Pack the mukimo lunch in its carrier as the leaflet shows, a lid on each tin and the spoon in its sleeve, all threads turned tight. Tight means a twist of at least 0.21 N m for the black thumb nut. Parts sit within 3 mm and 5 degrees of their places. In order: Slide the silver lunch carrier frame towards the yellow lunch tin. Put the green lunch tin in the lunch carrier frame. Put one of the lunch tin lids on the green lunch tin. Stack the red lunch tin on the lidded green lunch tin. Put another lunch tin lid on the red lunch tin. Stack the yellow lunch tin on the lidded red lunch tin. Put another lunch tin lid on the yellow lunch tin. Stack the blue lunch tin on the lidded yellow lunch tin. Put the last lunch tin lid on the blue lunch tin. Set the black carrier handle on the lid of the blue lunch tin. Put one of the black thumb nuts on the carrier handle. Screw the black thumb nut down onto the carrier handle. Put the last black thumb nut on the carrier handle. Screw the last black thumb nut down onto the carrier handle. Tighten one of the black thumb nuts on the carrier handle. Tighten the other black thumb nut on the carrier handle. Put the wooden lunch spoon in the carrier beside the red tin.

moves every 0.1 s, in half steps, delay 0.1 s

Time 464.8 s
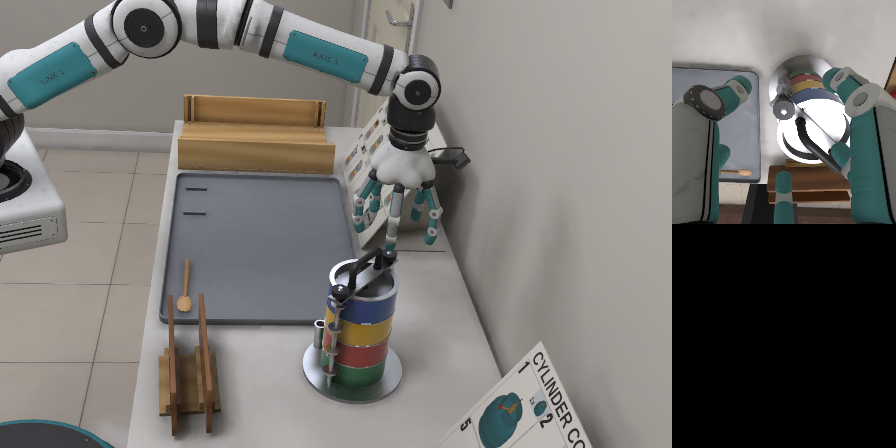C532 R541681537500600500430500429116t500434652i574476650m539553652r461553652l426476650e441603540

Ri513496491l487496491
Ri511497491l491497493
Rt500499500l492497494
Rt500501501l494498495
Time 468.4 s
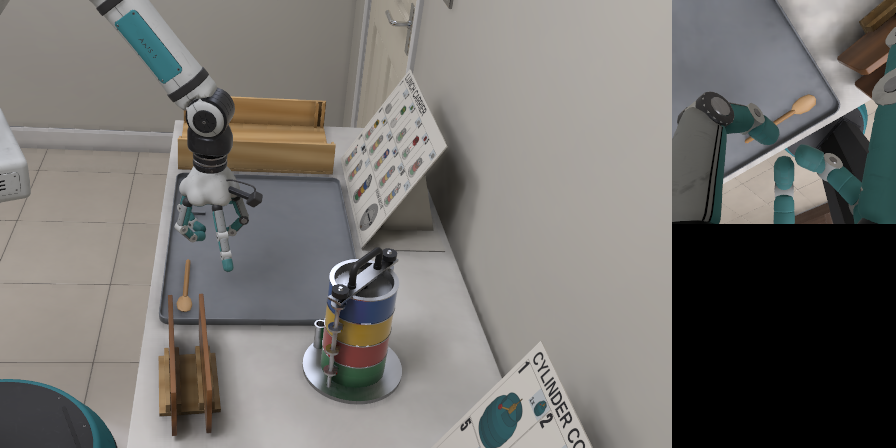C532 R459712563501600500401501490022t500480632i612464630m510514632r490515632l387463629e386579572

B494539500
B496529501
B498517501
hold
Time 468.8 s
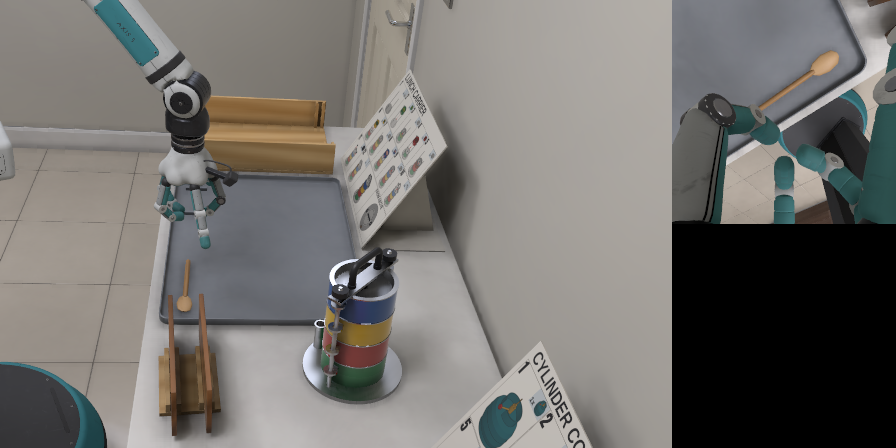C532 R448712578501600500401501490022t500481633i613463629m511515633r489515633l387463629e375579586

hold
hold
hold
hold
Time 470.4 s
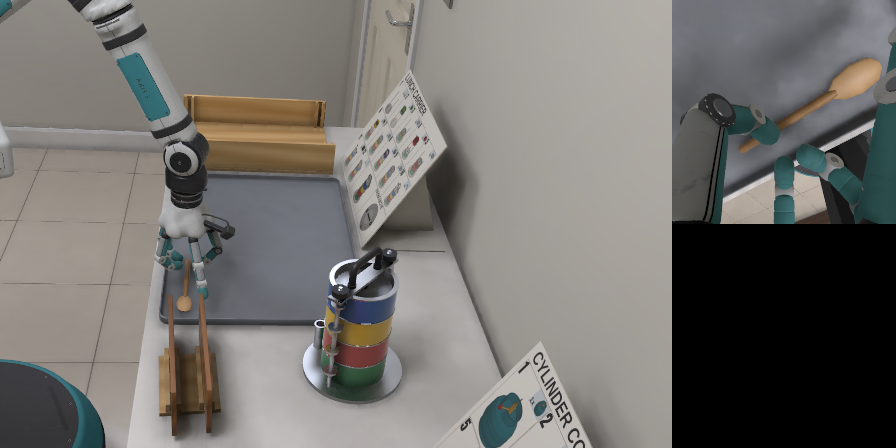C532 R448743577500600500401500489022t500481633i613463629m511515633r489515633l387463629e393594584

R497530501
R497524501
R498512499
hold
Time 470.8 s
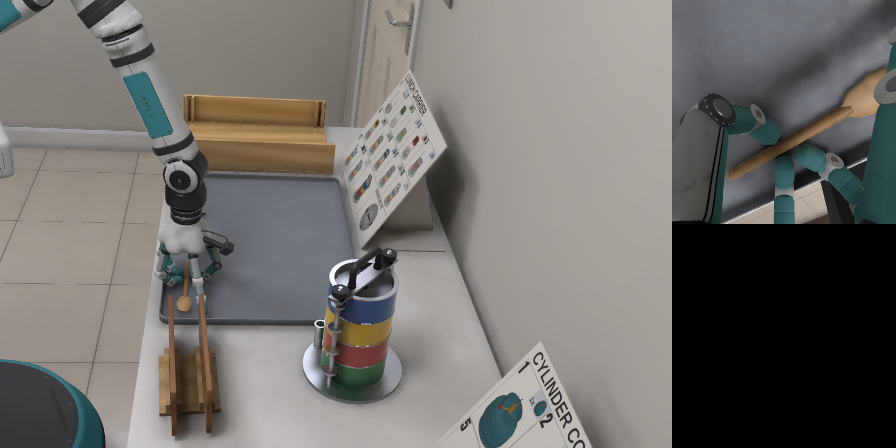C532 R447751577500600500401500489022t500481633i613463629m511515633r489515633l387463629e398599583

Rr499501500
hold
Rt500502500m499499500r501499500
Rt500505500m497496500r503496500
hold
Rt500505500m497496500r503496500
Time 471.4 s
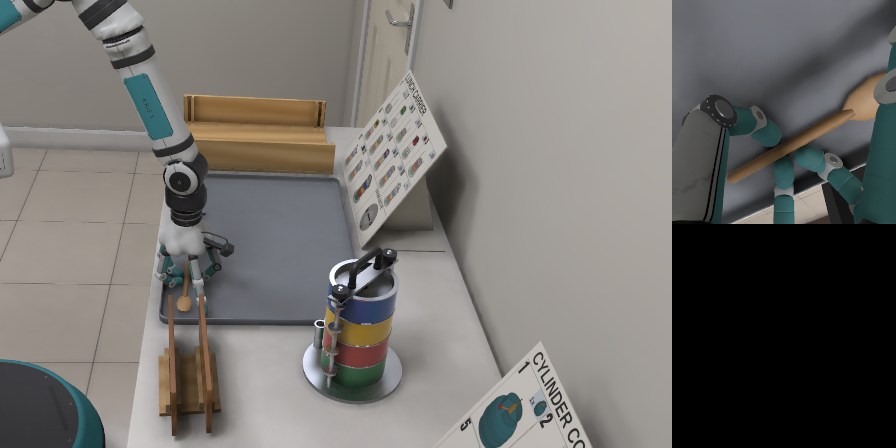C532 R448751577500600500401500489018t500483632i613463629m510514632r490514632l387463629e398600583

Rt500505500m497496500r503496500
hold
Rt500500499m500500499r500500499
R497502501t500502498i499501501m499498498r501499498l502501502
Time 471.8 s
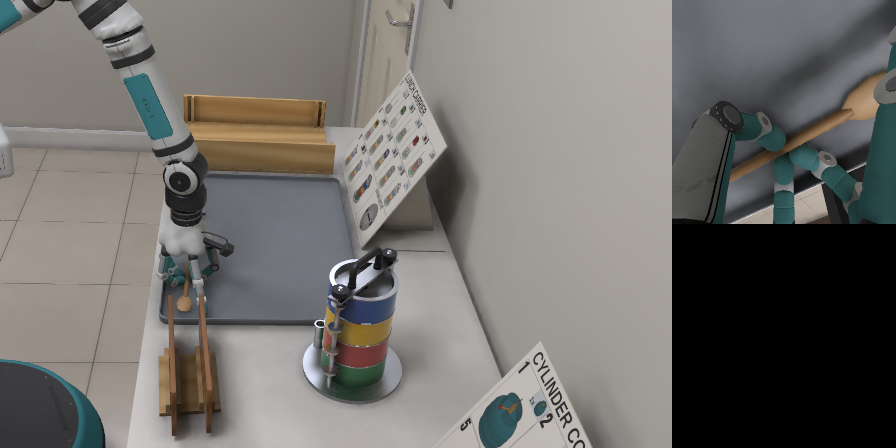C532 R448751577500600500401500489008t500488633i613463629m507510633r493510633l387463629e398600583

Rt500504497i496502504m498497497r502497497l506502505
Rt500505497i493502506
Rl506502505
R497494505i494502505m497496497l506502505
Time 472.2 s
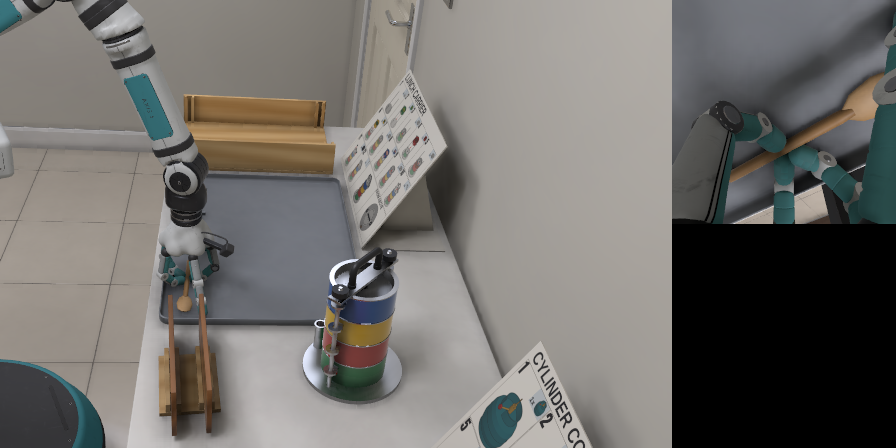C532 R448751577500600500401500489008t500489632i610465632m507510632r493510632l391465632e398600583

R497490512i494502505r503496497l506502505
R499492530i494502505l506502505
R500496544i494502505l506502504
R501498549l506502504
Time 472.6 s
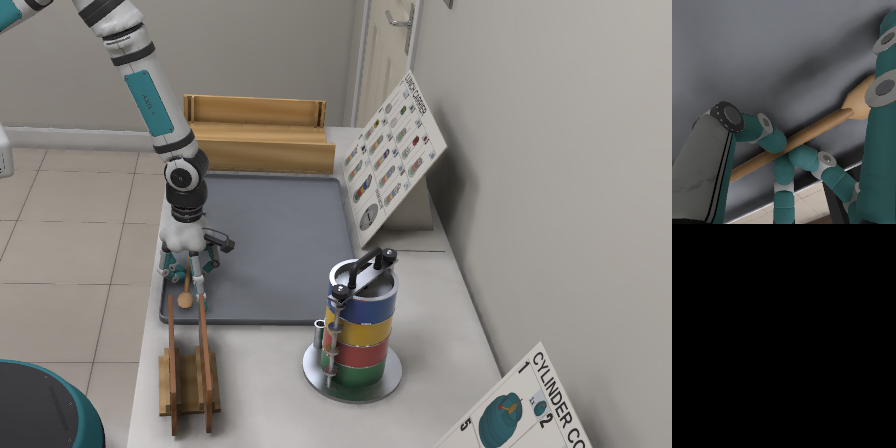C532 R448750580500600500401500489007t500489631i604466637m507510632r493510632l397467637e398599585

R501500542l506502504
R499500525l507502504
hold
Rl506502503
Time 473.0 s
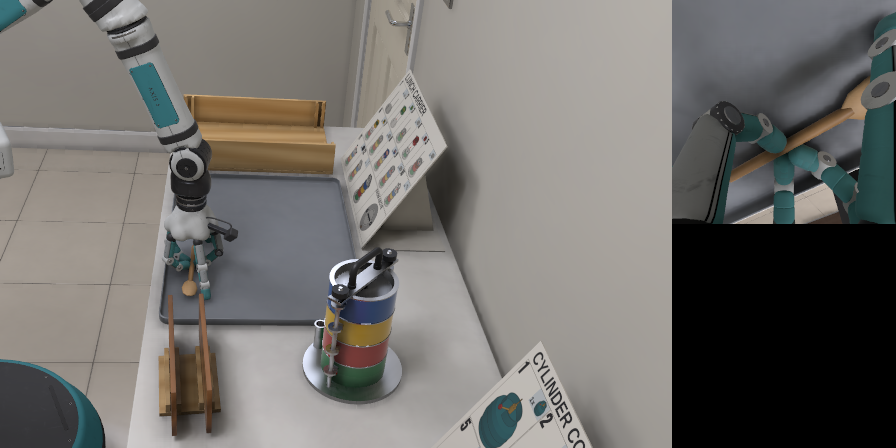C532 R448750589501600501401501489007t500489631i602467639m507510632r493510632l403468641e398598590

Rl506502503
Rt500503498i498500501m498497498r502497498l504502503
R498504499t500501499i499500500m499499499r501499499l501501501
Rt500499500i500500501m500501500r500501500l499500500
R498506499i501500500m501501500
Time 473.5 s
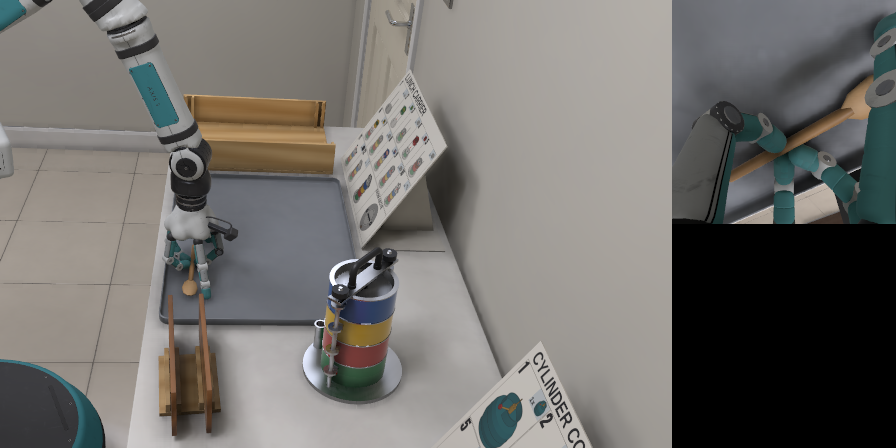C532 R448750589501600501401501489008t500489632i602467638m507510632r493510632l404468641e398598590

Rt500499500r499501500
Rt500499500i499500501m501501500
Rt500497500m502502500r498502500l500499500
R498502499t500495500i502499498m503504500r497504500l498499498
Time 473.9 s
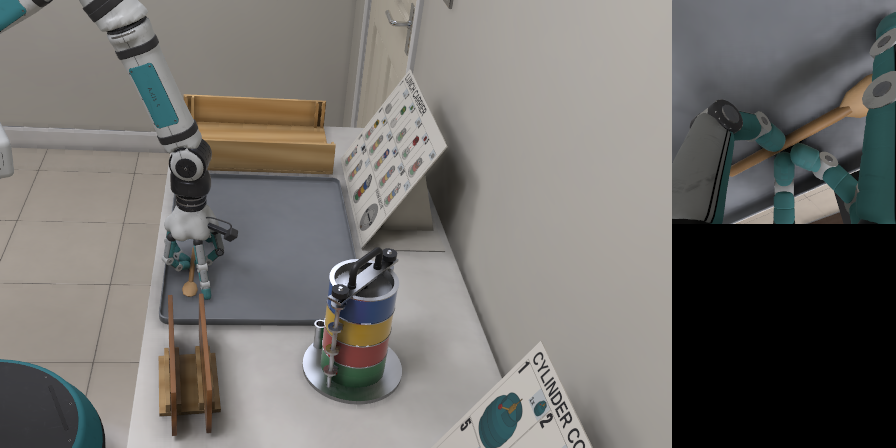C532 R448750589501600501401501489011t500487632i603467638m508511632r492511632l402468641e398599590

Rt500495500i505498496l492497494
Rl491497493
R498498499t500498501i510496491l489497491
R497486498i508497492l490497492
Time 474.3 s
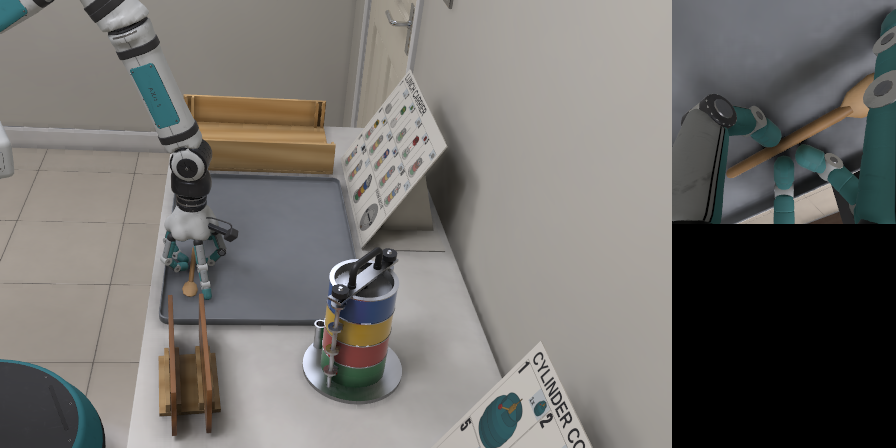C532 R448750589500600500401500489020t500482632i607466635m511515632r490515632l395465635e398599590

R497472498i504498496l494498495
R500462493i503499497
R500456484i504499496
R502462469i504499496
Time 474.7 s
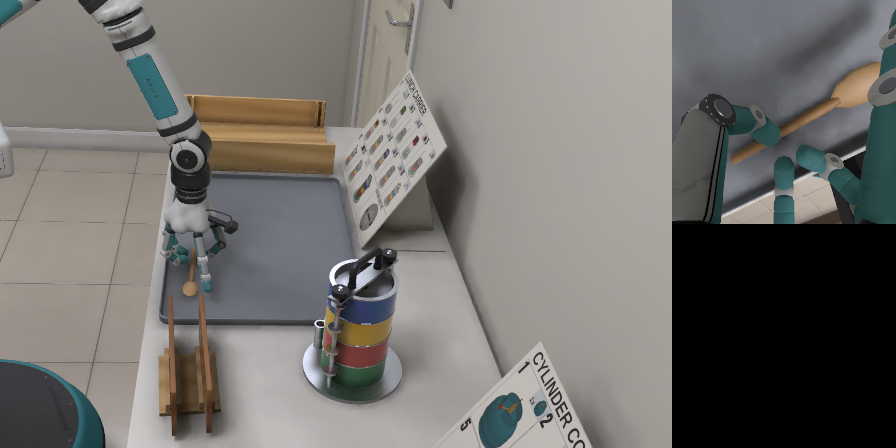C532 R448744588500600500401500489021t500481633i610464632m511515632r489515632l387463629e395596590

R503472458
R504482454i503499497
R502490460
R501496475
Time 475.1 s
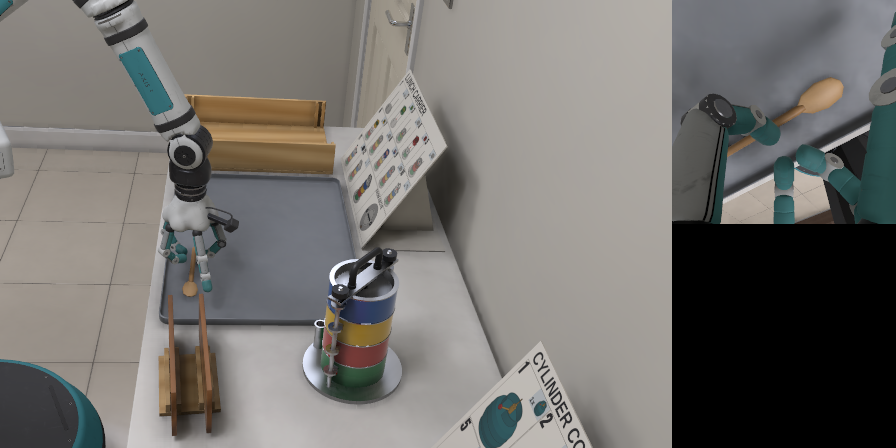C532 R449739579500600500401500489021t500481633i611464631m511515632r489515632l387463629e392592586

R501498491
hold
hold
R499516502500502500500
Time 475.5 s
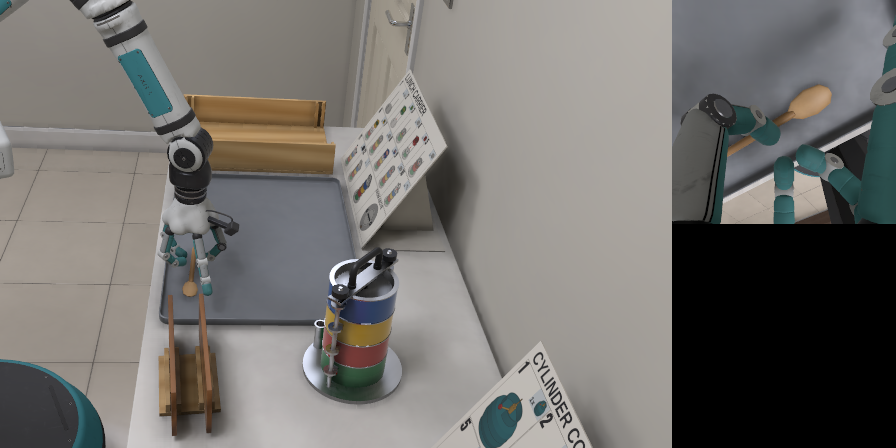C532 R450739577500600500401500489021t500481633i612464630m511515632r489515632l387463629e392593584

R501532503
R499542502
R498542499
R498538499
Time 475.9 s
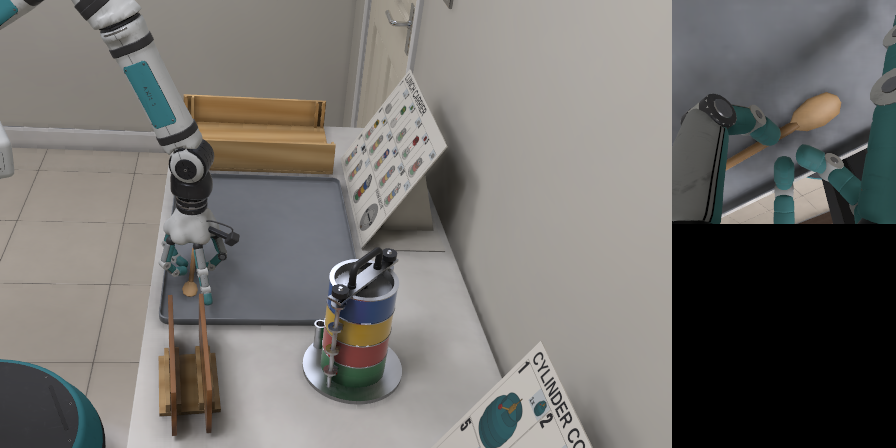C532 R450746578500600500401500489021t500481633i612464630m511515632r489515632l387463629e395596584

R498528499
R500514500
R497504501
hold
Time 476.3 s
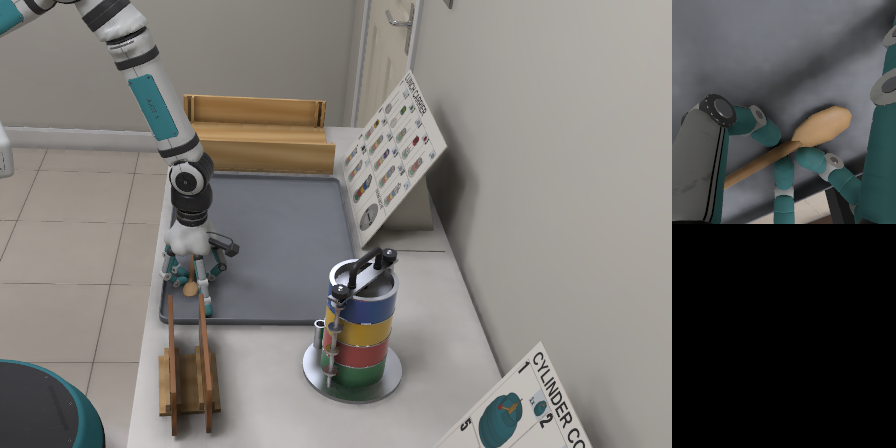C532 R450751578500600500401500490021t500482632i612464630m511515632r489515632l387463629e399601584

Rr499501501
Rt500501501i501500499m499499501r500499501
Rt500504501m497497501r502497501
Rr503496500
Rt500505500m497496500r503496500
Rt500505500m497496500r503496500
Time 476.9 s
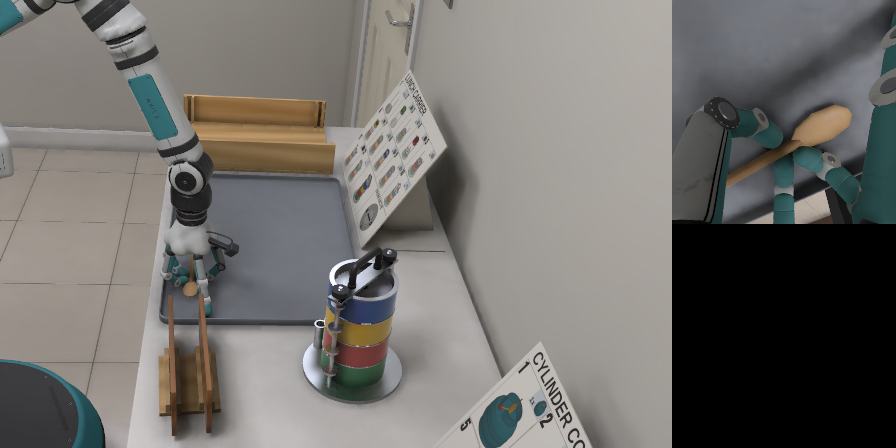C532 R450751578500600500401500490015t500485633i610464631m509513633r491512633l387463629e399600584

Rt500505500m497496500r503496500
Rt500500499m500499500r500500499
Rt500502497i501499499m499498497r501498497l502501502
Rt500505496i498500501m498496496r503496496l506502505
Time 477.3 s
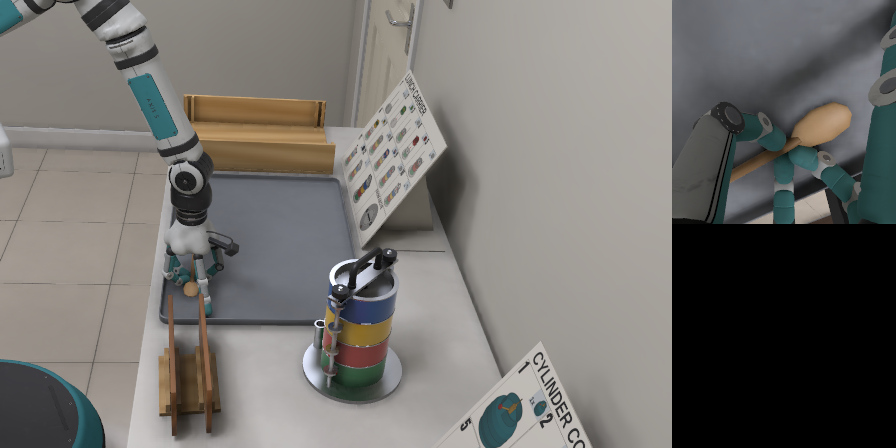C532 R450751578500600500401500490008t500488633i610464632m507510633r493510633l387463629e399600584

Rt500506495i495502504m497496496r503495496
R498498499t500506496i494502505r503496497l506502505
R498492499i494502505l506502505
R497482501i494502505l506502505
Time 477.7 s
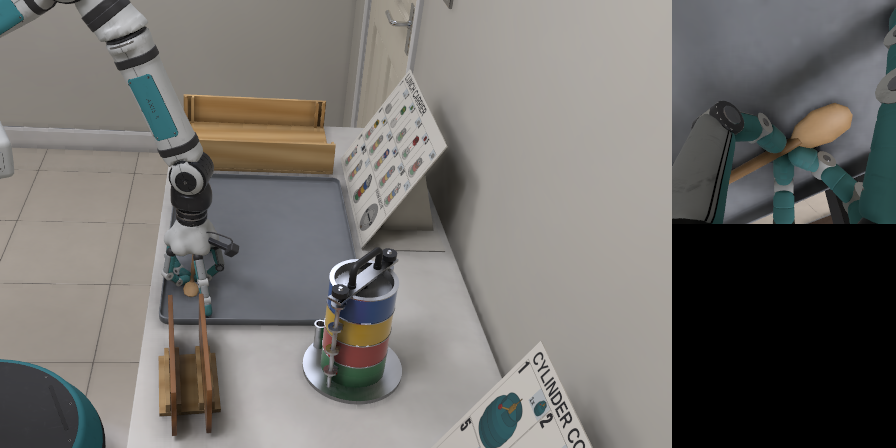C532 R450751578500600500401500490007t500489631i609465633m507510632r493509631l392465633e399601584

R497470501t500505497i494502505l506502505
R498460499i494502504l506502504
R498452499i495502504l506502504
R498450499m497495497r504496497l506502504
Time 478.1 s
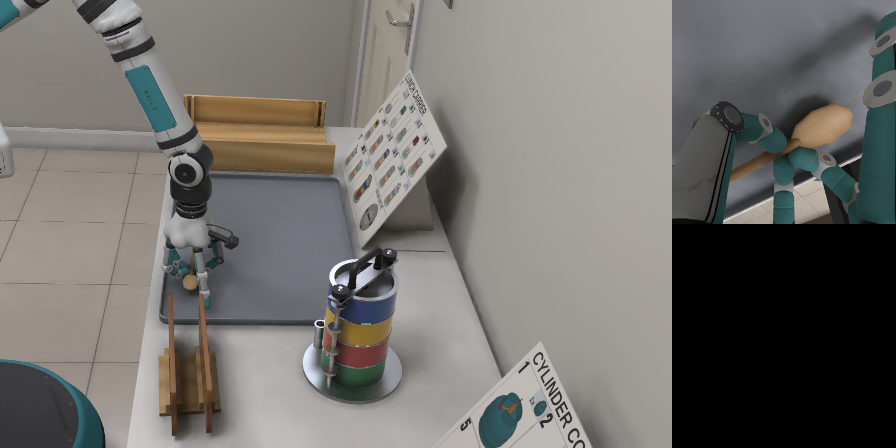C532 R450746578500600500401500490007t500489631i602467639m507510632r493510632l399467639e396597584

R500466500i497501502l506502503
Ri500500499
R497498501
Ri499500500m496495496r504495496l504502502
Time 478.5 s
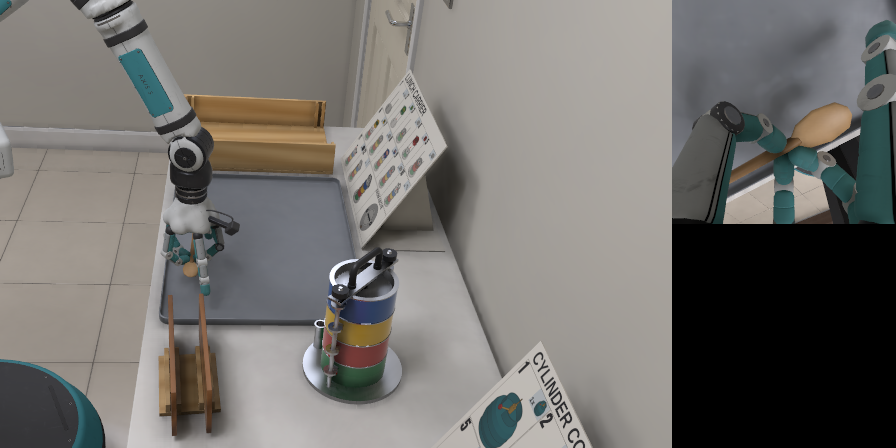C532 R450739578500600500401500490007t500489632i597469642m507510632r493509632l407469643e392593585

R498498499i494502503
R504494498498498496500
R509488496498496492500i494502503
R515480495499492486500i495501502
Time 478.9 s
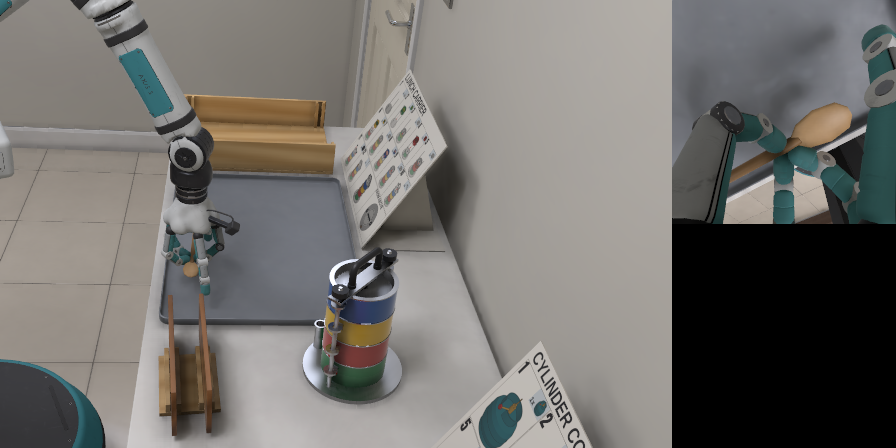C532 R450739578501600500401501489007t500489632i594470643m507510632r493509632l410471645e392592585

R521474491498488480500
R528466488494486474500
R531458486493484468500
R532454484491482467500
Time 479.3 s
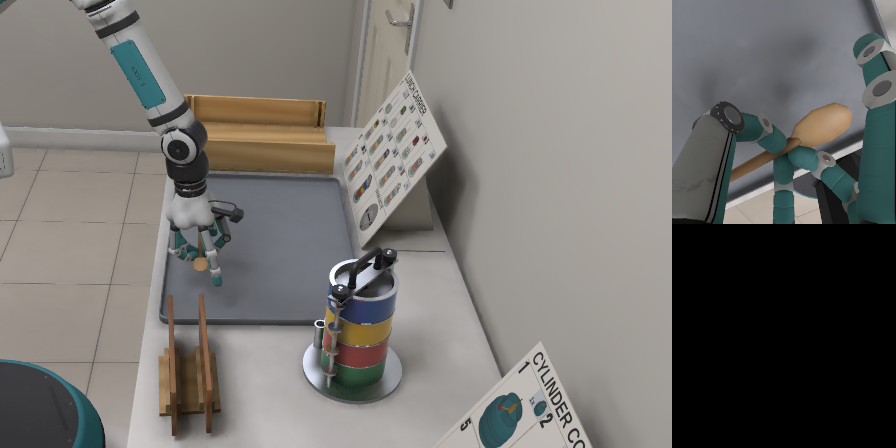C532 R456733576515599498403514481007t500489632i589471645m507510632r493509632l410471645e387589585

R533452482490482469500
R534452481488482470500
R530454480485484470500
R521466484488488477500
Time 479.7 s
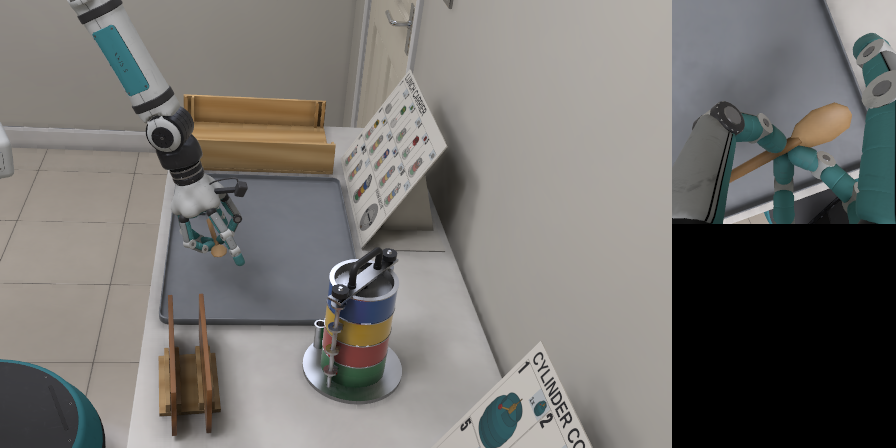C532 R464723572538592494412534467007t500489632i589471645m507510632r493509632l410471645e380583585

R511478488495494485500
R509484492496496491500
R508486493494496490500
R508486491493496492500
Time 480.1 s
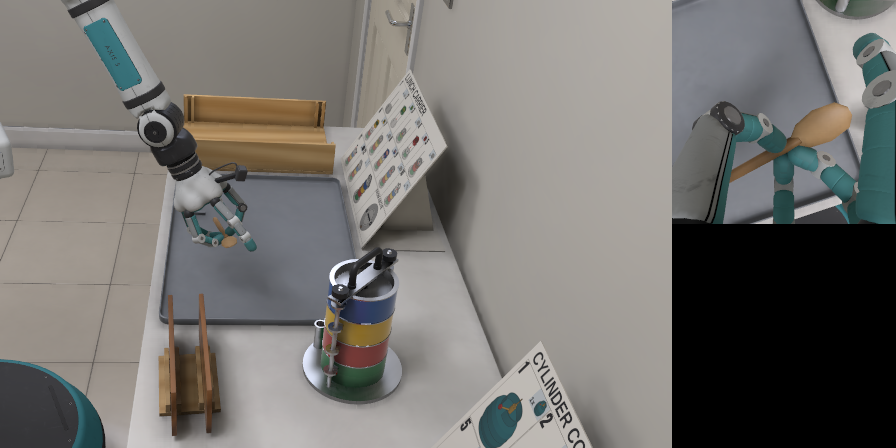C532 R468718569550586492419542459007t500489632i589471645m507510632r493509632l410471645e378581585

R508484491493496492500
R513480489491494488500
R522470482484492479500
R529460473478490474500
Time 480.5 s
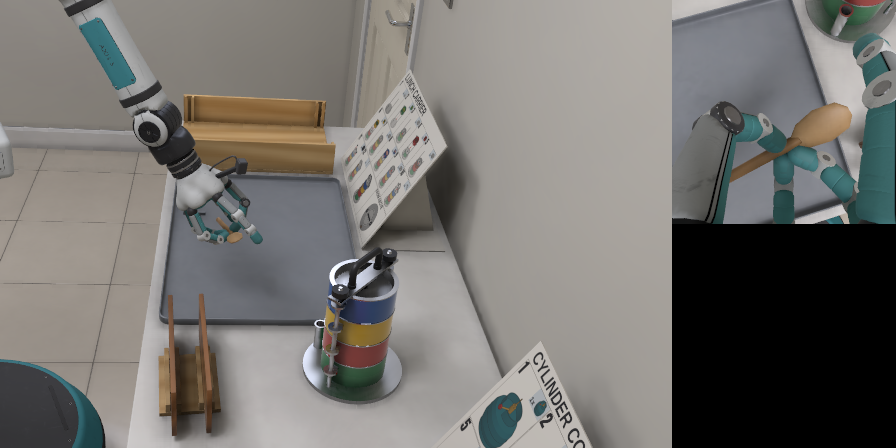C532 R471714567556582489425546453007t500489632i589471645m507510632r493509632l410471645e376581584

R531458470476488474500
R532460468473490475500
R534464464473490475500
R534470464473492475500
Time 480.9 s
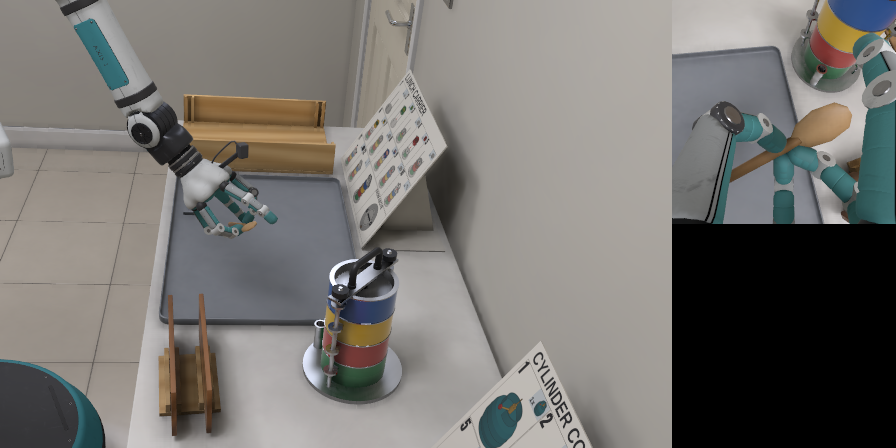C532 R478706561571567481438549439007t500489632i589471645m507510632r493509632l410471645e376580584

R535474463470494476500
R535478463468494479500
R535482460467496481500
R533488459465498480500
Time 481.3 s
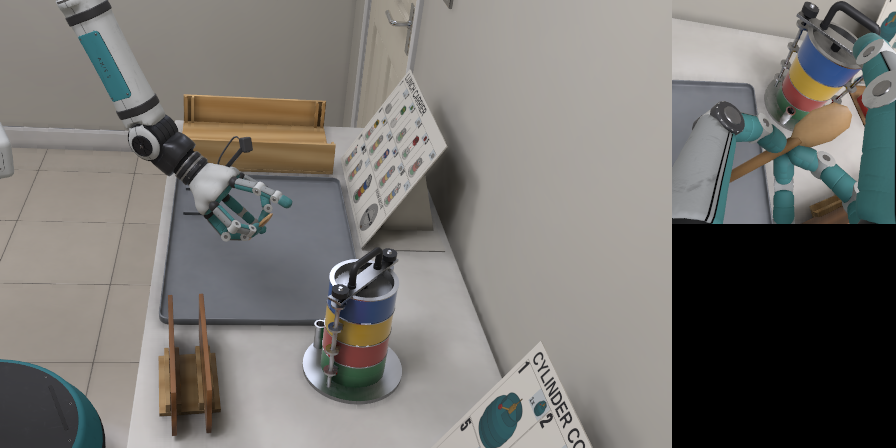C532 R486700553582550473449544426007t500489632i589471645m507510632r493509632l410471645e380584582

R530496460465498480500t500505497m495495495r505496495
R528500459466500483500
R526506459465502484500
R521512459464504486500
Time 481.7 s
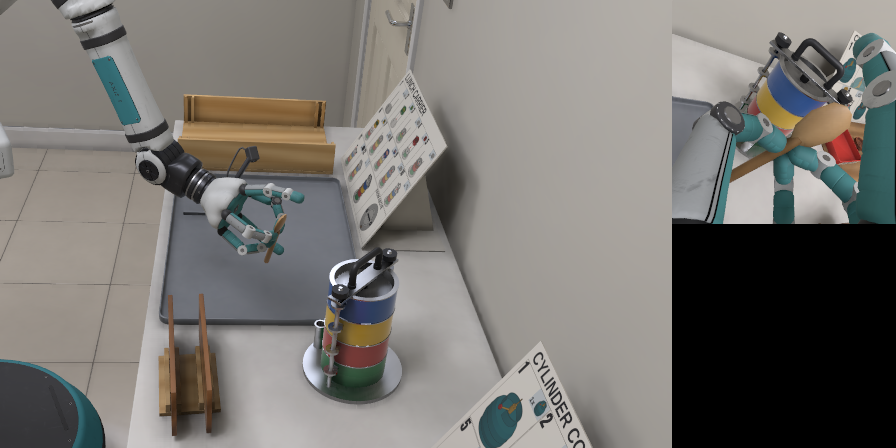C532 R494698544588530464455530416007t500489632i589471645m507510632r493509632l410471645e389591578

R519518460463504488500
R512518463465506489500
R506518469471506490500
R502516476476506493500
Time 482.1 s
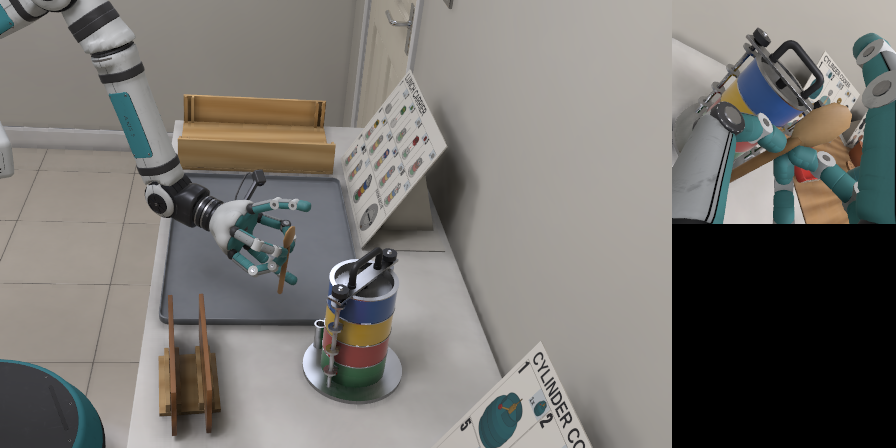C532 R498701536589514457455513412007t500489632i589471645m507510632r493509632l410471645e399603574

R500512484482504494500
R498506492489502496500
hold
hold
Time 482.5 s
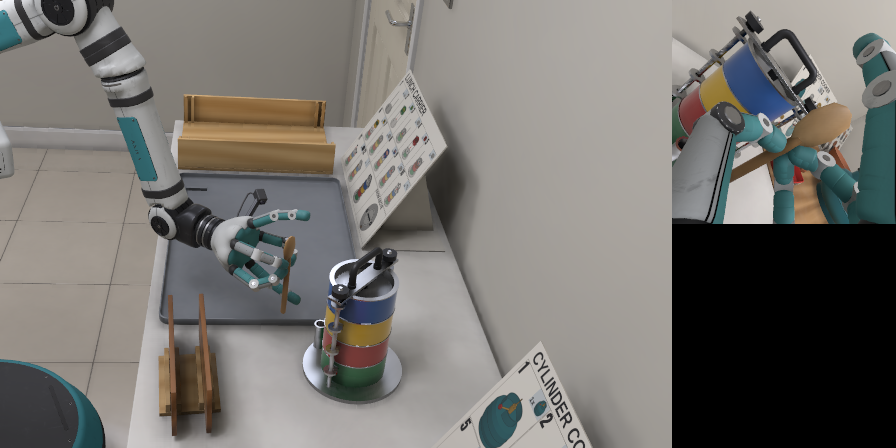C532 R499704531588502452452500412007t500489632i589471645m507510632r493509632l410471645e403610572

R497498501
hold
R506498501
R527498506
R545500510
